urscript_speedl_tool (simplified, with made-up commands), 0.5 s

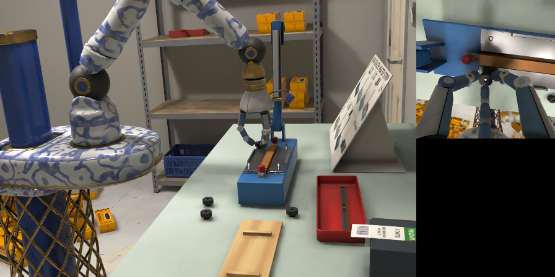R 115 401 1333, 4 100 5, -62 7 -78, 26, tips 0 -21 147, 18 11 146, -19 10 146. Base. Camera 1367, -2 28 96, 100 7 0

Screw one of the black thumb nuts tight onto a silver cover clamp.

speedl(in_tool([0.000, 0.000, -0.005, 0.00, 0.00, -2.24]), a=5)
rq_move(199)
set_thumb([0.000, -0.002, 0.000])
set_index([0.002, 0.000, 0.000])
set_middle([0.000, 0.002, 0.000])
set_base([0.000, 0.000, 0.000])
